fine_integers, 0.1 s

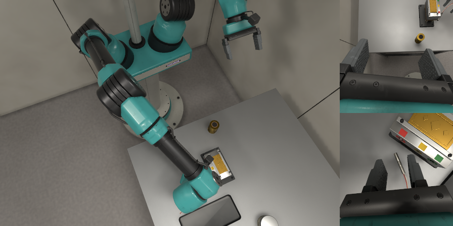R 711 -54 885, -36 48 -80, 77 64 4, 40. L 447 247 1139, 77 -5 -63, -20 -96 -17, 94. Camera 791 -212 1783, -36 17 -92, 45 89 -1
71136,-5354,88489,-10698,-23073,-4090,4018,44653,24743,113940,-27496,4005,-13111,9400

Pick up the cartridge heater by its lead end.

70956,-5263,86789,-10697,-23070,-4086,2351,44653,24734,113936,-27498,4006,-13112,9400
